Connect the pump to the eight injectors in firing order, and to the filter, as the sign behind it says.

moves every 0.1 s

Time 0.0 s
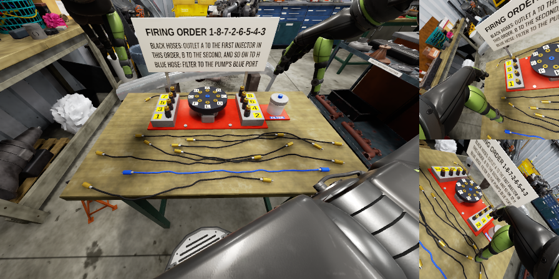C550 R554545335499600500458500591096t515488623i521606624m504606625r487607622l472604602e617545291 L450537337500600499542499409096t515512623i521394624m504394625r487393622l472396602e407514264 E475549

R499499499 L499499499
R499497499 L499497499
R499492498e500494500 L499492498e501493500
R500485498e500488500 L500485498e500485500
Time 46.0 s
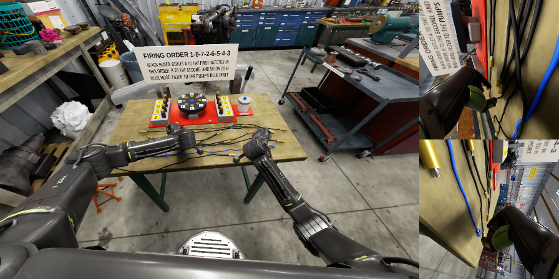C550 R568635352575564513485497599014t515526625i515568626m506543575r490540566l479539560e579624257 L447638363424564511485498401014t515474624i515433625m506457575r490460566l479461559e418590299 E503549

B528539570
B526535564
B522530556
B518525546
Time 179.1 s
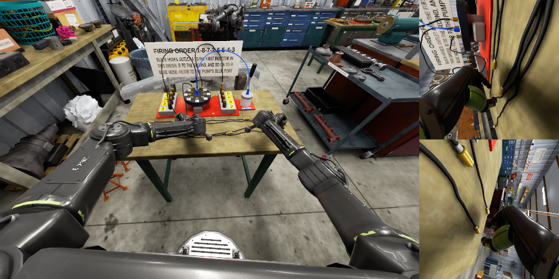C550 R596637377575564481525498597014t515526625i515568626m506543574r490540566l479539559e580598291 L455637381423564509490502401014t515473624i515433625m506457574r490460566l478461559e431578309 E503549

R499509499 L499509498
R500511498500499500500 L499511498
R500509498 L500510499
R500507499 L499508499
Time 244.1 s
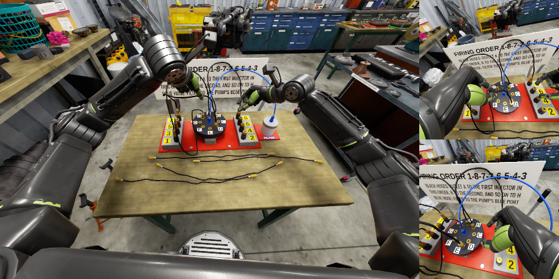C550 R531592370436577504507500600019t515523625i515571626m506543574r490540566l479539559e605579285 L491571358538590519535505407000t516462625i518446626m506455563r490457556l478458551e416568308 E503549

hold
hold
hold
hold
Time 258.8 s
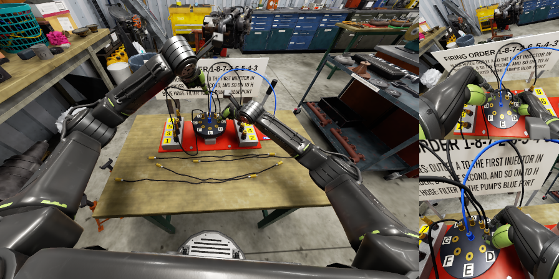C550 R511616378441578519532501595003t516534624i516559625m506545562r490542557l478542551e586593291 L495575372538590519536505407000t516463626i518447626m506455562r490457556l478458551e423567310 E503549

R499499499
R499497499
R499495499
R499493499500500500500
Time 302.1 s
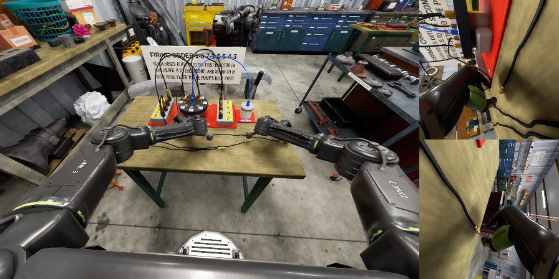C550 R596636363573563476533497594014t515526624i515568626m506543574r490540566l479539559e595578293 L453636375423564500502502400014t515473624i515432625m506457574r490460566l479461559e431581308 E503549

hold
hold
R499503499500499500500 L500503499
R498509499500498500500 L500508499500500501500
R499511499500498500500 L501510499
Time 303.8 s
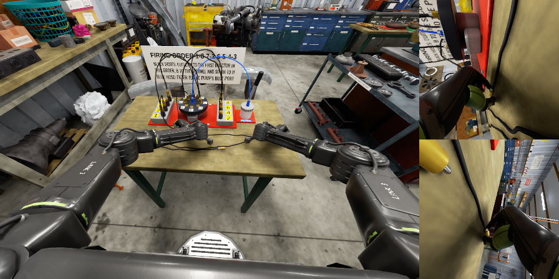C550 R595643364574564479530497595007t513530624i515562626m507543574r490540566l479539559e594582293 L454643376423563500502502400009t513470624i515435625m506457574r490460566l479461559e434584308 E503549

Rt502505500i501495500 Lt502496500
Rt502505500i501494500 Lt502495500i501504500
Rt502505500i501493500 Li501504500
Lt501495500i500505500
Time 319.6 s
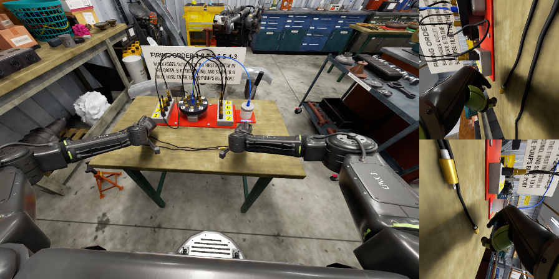C550 R549635366573564526469497595014t515526624i515567625m506544574r490540566l478539559e587576298 L413636377434564538452502413014t515474624i515432625m506457574r490460566l479461560e386573284 E503549

hold
hold
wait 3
L501498500
hold
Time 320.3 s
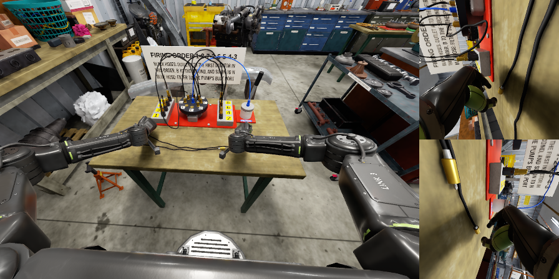C550 R549636366573564526469497595014t515526624i515567625m506544574r490540566l478539559e587576298 L413637377434564539451502413014t515474624i515432625m506457574r490460566l479461560e387574284 E503549

L502498499
hold
hold
R502505499 L500504499
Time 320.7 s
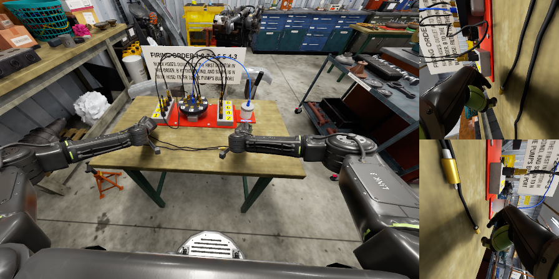C550 R549636366573564526469497595014t515526624i515567625m506544574r490540566l478539559e587576298 L414636377434564539451502413014t515474624i515432625m506457574r490460566l479461560e387574284 E503549

R502510499 L500510499
R502511499 L500512499
R501510499e497502501 L501510499
R501508499 L500507499e504502504
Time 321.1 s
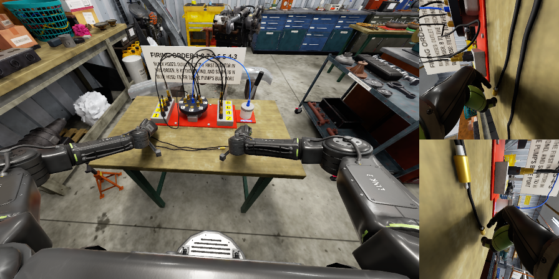C550 R550641366573564526469497595014t515526624i515567625m506544574r490540566l478539559e586578298 L413641377434564539451502413014t515474624i515432625m506457574r490460566l479461560e388576285 E503549

R501505499 L501506499
R501504499 L501503499500499500500
R501504499 L501503499
Rt500500501
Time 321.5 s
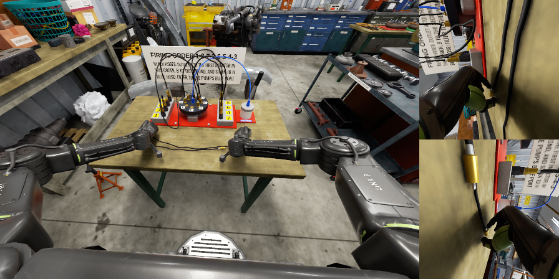C550 R550643366573564526469497595014t514526624i515567625m506544574r490540566l478539559e586579298 L414643377433564538452502412014t514473624i515432625m506457574r490460566l479461560e389577286 E503549

L500501499
hold
Rt502505500i500495500 Lt502495500i501505500
hold
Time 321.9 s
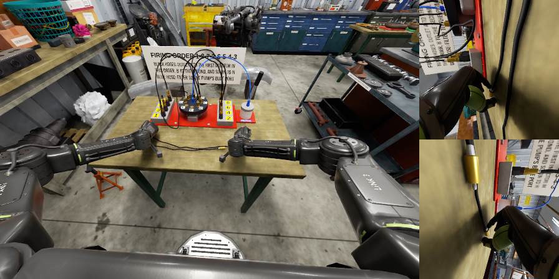C550 R550643366573564526469497595012t513527625i515566625m506544574r490540566l478539559e586579299 L413644377433564538452502412012t513472624i515433626m506457574r490460566l479461560e389577286 E503549

Rt502506500i500495500 Li500505500
Rt502505500i501495500 Lt502495500i501506500
Rt502505500i501494500 Li501506500
Rt502506500i501494500 Lt502495500i501507500
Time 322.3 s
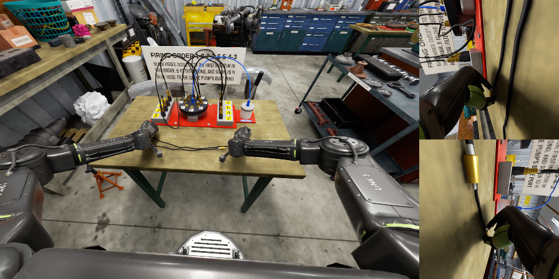C550 R550643366573564526469496595006t513532625i515562626m506544574r490540566l478539559e586579299 L413643377433564538452502412006t514468624i515437626m506457574r490460566l479461560e389577286 E503549

Rt502505500i501493500 Lt501495500i501508499
R501501498499500500500t501506500i501492500 Lt501495500i501509499
Rt502505498i501493497 Lt501499500i501506499
Rt502509496i502488495m500500498r500500498l501500498 Lt502494498i502509497m500500499r500500499l500500499
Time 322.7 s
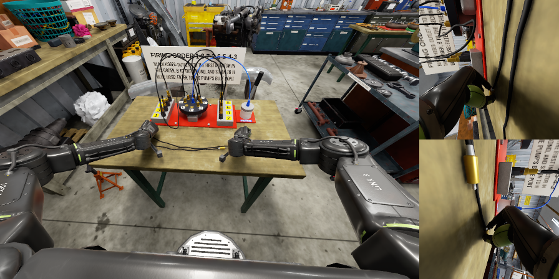C550 R550643366573564526469497595002t514535625i515560627m506544574r490540566l478539559e586579299 L414643377433564538452502412003t514466625i515440627m506457574r490460566l479461560e389577286 E503549

Rt502513495i503484493m500500497r500500497 Lt502489496i502514495m500500497r500500497l500500497
Rl501501497 Lt503486495i503516494
R501501498m500500497r500500497 Lt502487496m500500497r500500497
Rm500500497r500500497l500500498 Lt502487496m500500497r500500497l501499498
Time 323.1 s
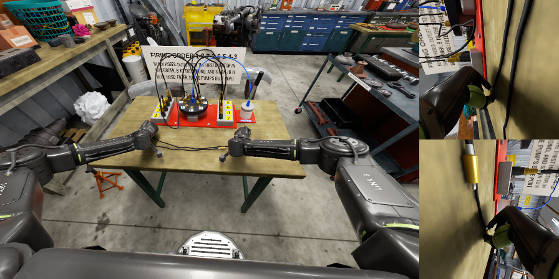C550 R550643366573564526469497595001t514535624i516559626m506544570r490540562l479540556e586579298 L413643377433564538452502412001t514465624i516441626m506456571r490460563l479461557e389577286 E503549

Rm500500497l500500498 Lm500500497l501499498
Rm500500497r500500497l500500498 Lm500500497r500500497l501499498
Lm500500497r500500497l500500498
R501500498t503520493i504478491m500500497r500501497l500501498 L500501497t503480492i504523490m500500497l500500498
R501499498t504528488i506470486m500500497l500501498 L500499497t504472488i506531485m500500497r500499498l500500498
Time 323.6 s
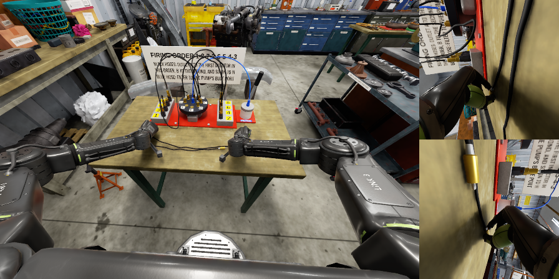C550 R550643366573564526469497595001t514535624i516559626m506544567r490540559l479540554e586579298 L413643377433564539452502412001t514465624i516441626m506456567r490460559l479460554e389577286 E503549

R501495498i506470485 L501495498t504471487m500500497r500499498l500499498
R501490499t504528487i506470485m500500497r499501499l500501499 L501490499i505531484m500499498
R501486500501500502500t503521491i504477490r499501499l500501499 L501482499500500499500t504475489i505528487m500499498r500499499l500499498
R502484499501501504500t502513496i503485495m500501498 L501479498500499498500t503483494i503520492m500499498r500499499
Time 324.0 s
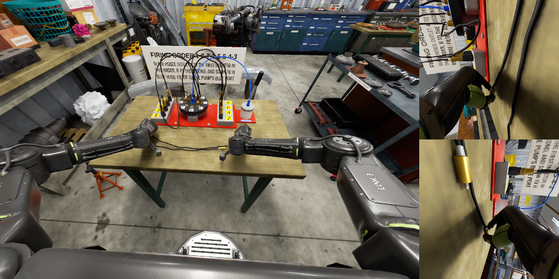C550 R550640366572564526469496595000t514536624i517558626m506545563r490541557l478542552e587577298 L414640377434564538452502412001t514464624i516442626m506455564r490459557l478459552e388575285 E503549

R503483498501503506500r500501499 L501478498499496496500t503487496i503515495
R503483499501506509500l500500499 L501479499499493494500r499499499
R504484500501509511500r500501499 L501480500498490492500r499499499
R504485500501512511500 L500481500498487492500r500498499
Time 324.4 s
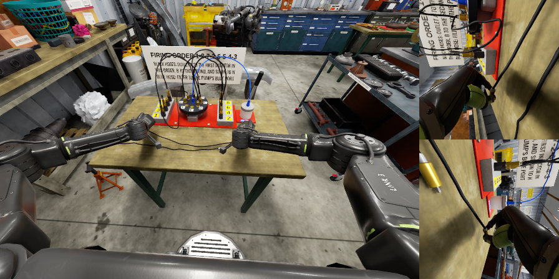C550 R551634366566571522476492597002t513535624i517558626m506546562r490542556l478542551e591575297 L414633377436569532459504409002t515465624i517442626m506455562r490458556l478458551e387572285 E503549

R503486500501514511500 L500481500497486492500
R503487501500514511500 L500483499497485492500
R503488501499514510500t504514495r500501500 L500484500497485493500e509492512
R503488501498515510500 L501485500496485493500
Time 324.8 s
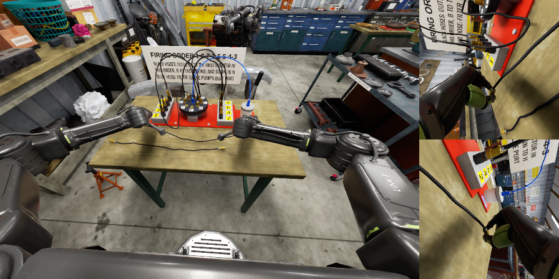C550 R552628366556583508500490600002t513535624i517558626m506546562r490543556l478542551e590575297 L413625376440579513482503402002t515465624i517442626m506455562r490457556l478458551e389569289 E503549

R503488501498515510500e495495504 L502485500496485493500
R503489501497514510500e495494504 L501485500496485493500
R503489501497514510500 L501485500496485493500
R504488501497514510500 L501485500495486492500
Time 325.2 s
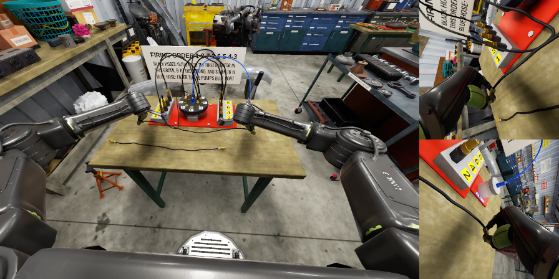C550 R552624366543590493523496597002t514535624i517558626m506546562r490543556l478542551e588573299 L414619376448585496505498400002t515465624i517442626m506455562r490457556l478458551e393566293 E503549

R504488501497513512500 L502484500495487491500
R504487501498512513500 L502483500496488490500
R503486500500510514500 L502481500497490489500
R503484500502507515500 L503479499499494487500
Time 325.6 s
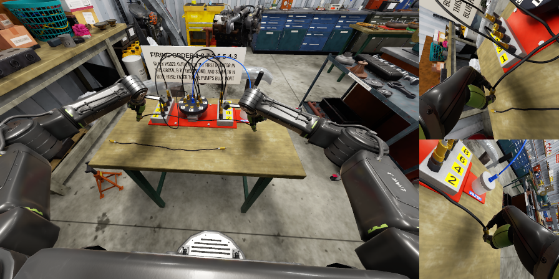C550 R552619366523596484540506591002t514535624i517558626m506546562r490543556l478542551e589572298 L415613376464591482522489403002t515465624i517442626m506455562r490457556l478458551e396564296 E503549

R502483500505505516500t505514496 L505478499501496485500t503485495
R501484500507505516500 L506478499502497484500
R500485500507507515500 L507479500502497484500
R498486501507508514500 L508481502502497483500
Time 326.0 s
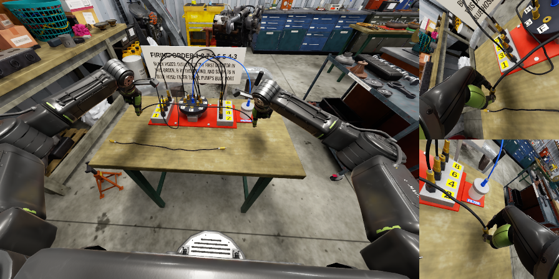C550 R552613368499600492547508588002t516535624i517558626m506546562r490543556l478542551e596573295 L418604377487597482524486404002t515465624i517442626m506455562r490457556l478458551e393562294 E503549

R497487501507509514500 L509483503503496483500
R496489501506510513500e506500496 L509485503503496484500
R496491501505510511500e503500498 L509487503502496485500
R496491502505510508500e499503500 L509490503501497487500
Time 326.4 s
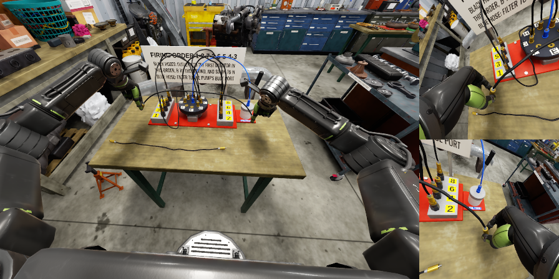C550 R549608369479598503557510581002t516535624i517558626m506546562r490543556l478542551e599574293 L423598379512598486526483405002t515465624i517442626m506455562r490457556l478458551e392562293 E503549

R496494501504509507500 L509492503501498489500
R496495501503508505500 L508494503501498490500
R498496500502505504500 L506496502501499493500
R499497499501502502500t502514495 Le501496502
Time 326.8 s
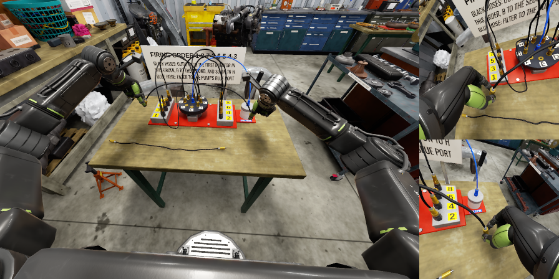C550 R547606370472595510565511575002t516535624i517558626m506546562r490543556l478542551e598575293 L426596380526596487526480406002t515465624i517442626m506455562r490457556l478458551e392562293 E503549

Lt504485495
hold
hold
hold
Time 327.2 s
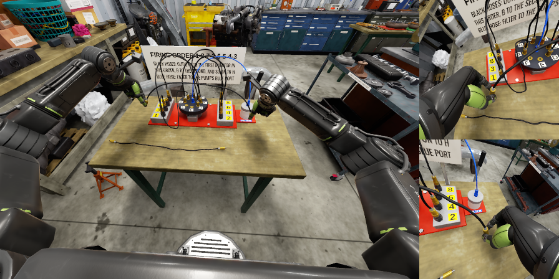C550 R547606370472595510566511575002t516535624i517558626m506546562r490543556l478542551e598575293 L426596381526596487526480406002t516465624i517442626m506455562r490457556l478458551e392561293 E503549

hold
L500499498
hold
hold
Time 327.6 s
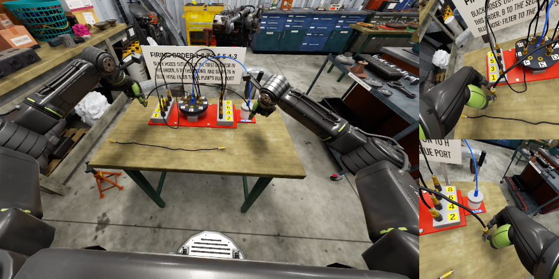C550 R547606370472595510566511575002t516535624i517558626m506546562r490543556l478542551e598575293 L426596380526596487526480406002t516465624i517442626m506455562r490457556l478458551e392561293 E503549

hold
B500502499
B502510497
R500499499 B505520495
B507531493
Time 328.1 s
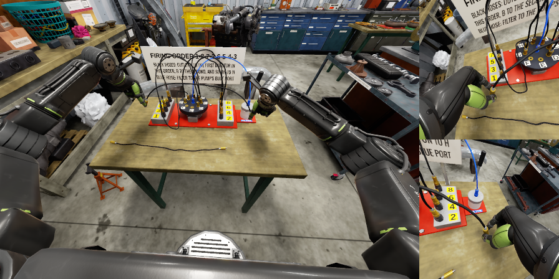C550 R547606371471595510566512575002t516535624i517558626m506546562r490543556l478542551e596575293 L426595381526596488526481405002t516465624i517442626m506455562r490457556l478458551e389561293 E503549

B509540491
B511548489
B513554488
B513556487
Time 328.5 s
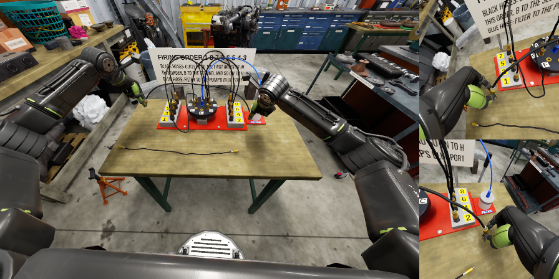C550 R547606370472595510566511575002t516535624i517558626m506546562r490543556l478542551e597575293 L426596381526596487526480406002t516465624i517442626m506455562r490457556l478458551e391561293 E503549

Rt501514495i501485494 B514557486
B513556486
B513554487
B511547489
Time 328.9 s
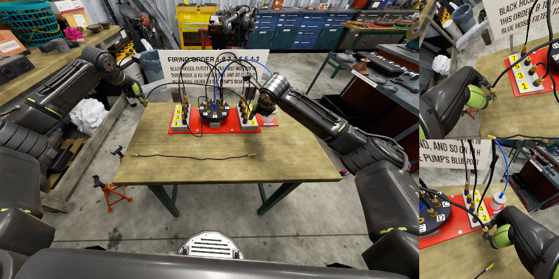C550 R547606370472595510566511575002t515535624i516558626m506546562r490543556l478542551e598575292 L426596380526596487526480406002t516465624i517442626m506455562r490457556l478458551e392561293 E503549

Lt501485495 B510541491
B507533492
B505523494
B503512497
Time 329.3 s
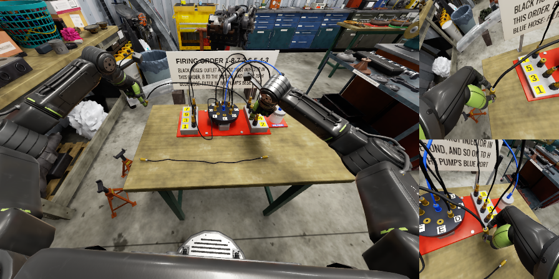C550 R548606370472596510566511575002t515535624i516558626m506546562r490543556l478542551e600575292 L427596380527596487526480406002t516465624i517442626m506455562r490457556l478458551e393561292 E503549

hold
hold
hold
hold
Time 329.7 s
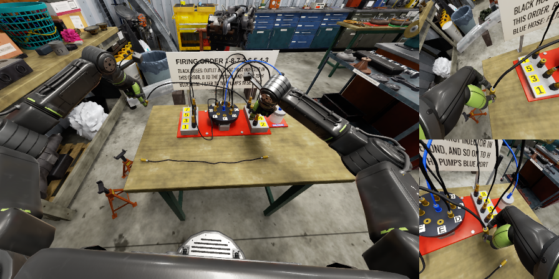C550 R547606370472595510566512575002t515535624i516558626m506546562r490543556l478542551e598575292 L427596380526596488526481405002t516465624i517442626m506455562r490457556l478458551e391561293 E503549

hold
hold
hold
hold
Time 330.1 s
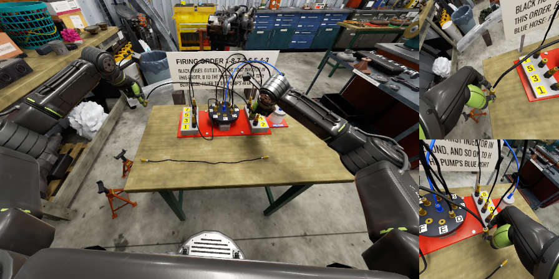C550 R547606370472595510566511575002t515535624i516558626m506546562r490543556l478542551e598575293 L426596380526596487526480406002t516465624i517442626m506455562r490457556l478458551e392561293 E503549

hold
R499498499502503502500 L504497501501499496500
R497496501503507504500 L507496503501499492500
R495496501504509505500 L509496505502499489500
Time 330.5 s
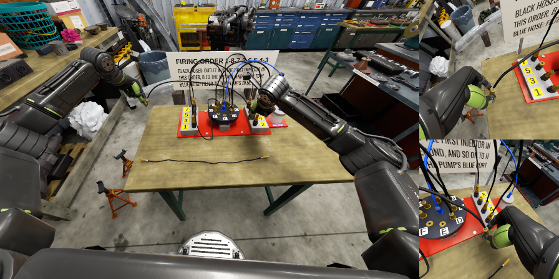C550 R546606371470594514569512572002t515535624i516558626m506546562r490543556l478542551e597576293 L428595381532594488526480406002t516465624i517442626m506455562r490457556l478458551e392562293 E503549

R494496502506510506500 L511497507504499488500
R492496503508512507500 L514499510504499485500
R490497504508513508500 L518500514504499483500
R486499506507512507500 L524504519504499485500
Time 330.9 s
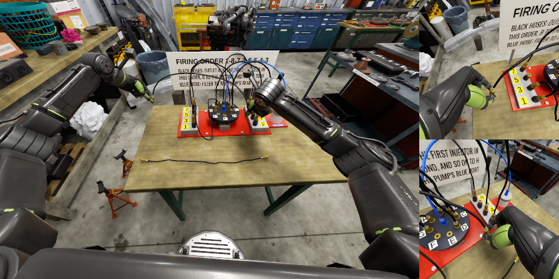C550 R543604373464589529579512560002t515535624i516558626m506546562r490543556l478542551e595579293 L434595387551585494523479405002t516465624i517442626m506455562r490457556l478458551e393566294 E503549

R480500510506510506500 L531508522503499488500
R474502513504506504500 L539511522502499493500t503484495i501517494
R469503515503502503500e472499514 L545513520t503486495i501515494
R465503517 L548514517t503483494i502518493
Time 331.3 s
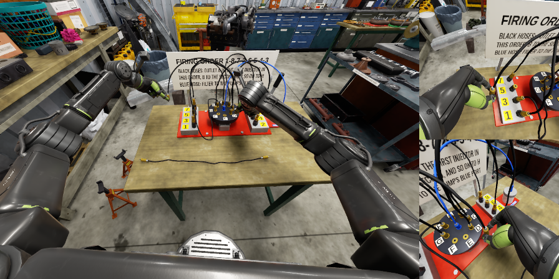C550 R531605379462584538584514553002t515535624i516558626m506546562r490543556l478542551e585580298 L451600396561579497521479405002t516465624i516442626m506455562r490457556l478458551e405570301 E503549

R465504518501500501500t501516495i502484494 L548515514t502484495i503517494
R464507520501500501500 L548517511502500501500t501486496i502515495
R466509521503500501500t502519494i504481493 L545518510503500501500t501486495e533503512
R475509516506500499500t503522492i504479491 L533516508506499499500
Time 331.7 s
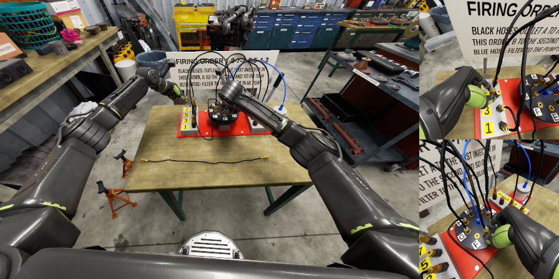C550 R517608387461583539583515553002t514535624i516558626m506546562r490543556l478542551e568580303 L469607402561580498521481404002t517465624i516442626m506455562r490457556l478458551e419572307 E503549

R487508510510500497500t503524490i504476489 L518511506509499497500t501484495i503517494
R495507505510500497500t504526489i502473486 L509509502509499497500t501482493i504520492
R499506502508500498500t505518493i499480491 L505506501509499498500t501486495i503516494
R500507500506500498500t507512496i500485494 L502506500507500498500t500486495
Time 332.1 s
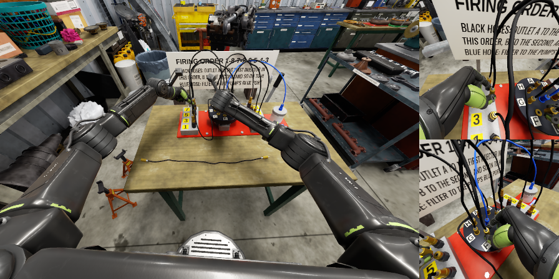C550 R511613392464579550584504555001t511536624i516558626m506546562r490543556l478542551e565582302 L476612405563577509522493403001t516465624i518442626m506455562r490457556l478458551e420577306 E503549

R501507500505500499500t508513496i502486495 L502506499504500498500
L501503499502500499500
hold
Rt501515495
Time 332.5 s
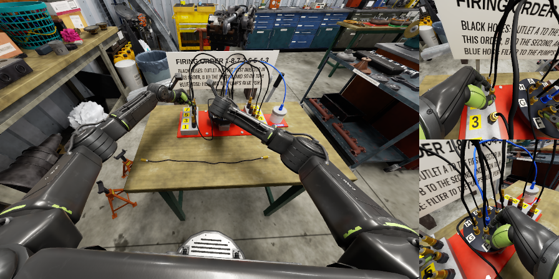C550 R511615392464577553584501555002t516534624i516558626m506546562r490543556l478542551e565584302 L476615406565575511522496402002t515465624i516442626m506455562r490457556l478458551e419579305 E503549

L501498498
R501499498500500499500
R501500498500500495500 L502499498503500503500
R501501498500500492500 L502501497505500505500
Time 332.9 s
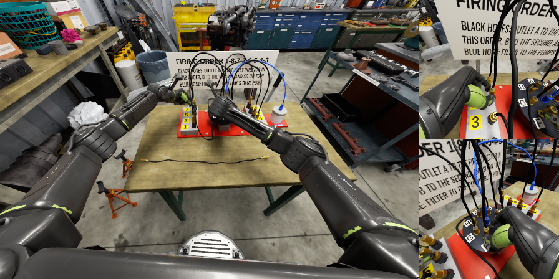C550 R511615392465578553584500555002t515535624i516558626m506546562r490543556l478542551e564584302 L476615406564576512522497402002t515465624i516442626m506455562r490457556l478458551e419579305 E503549

R500502498 L501503497503500504500
R500503498e497497502 L500503498
R501503499 L501502499
R502503499 L501502499
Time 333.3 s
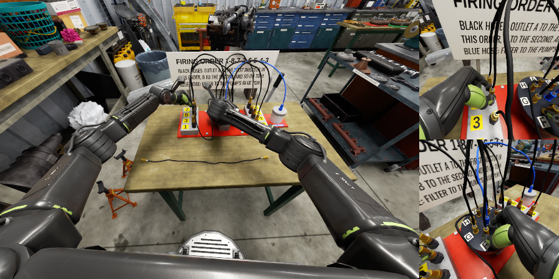C550 R512617392470579553584495555002t515535624i516558626m506546562r490543556l478542551e564583302 L477617406561578515522502402002t515465624i516442626m506455562r490457556l478458551e419580305 E503549

R501503498500500500500 L501502498
R501503498 L501503498
Rt501518494i503483493
R501503499t501520493i504480492 Lt502485495i502517494
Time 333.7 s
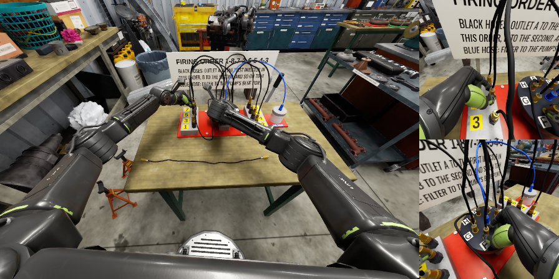C550 R512617392470579553584494555002t516535624i516558626m506546562r490543556l478542551e563584303 L477617406561578515522502402002t515465624i516442626m506455562r490457556l478458551e419580305 E503549

Rt501523491i504477490 Lt502482493i503520492
Rt501526489i504475488 Lt503479492i504523490
Rt503529488i502473487 Lt503476491i505525489
Rt504530487i503472486 Lt502474489i505528487
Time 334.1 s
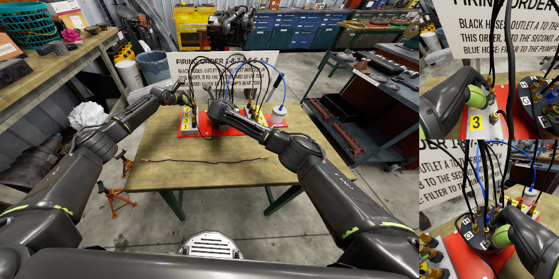C550 R511617392470579553583495555001t514535624i517557626m506546562r490543556l478542551e563584303 L477618406561578515522502402001t516465624i516442626m506455562r490457556l478458551e419580305 E503549

Lt503471487i506530485
L501501498
hold
Li506531485
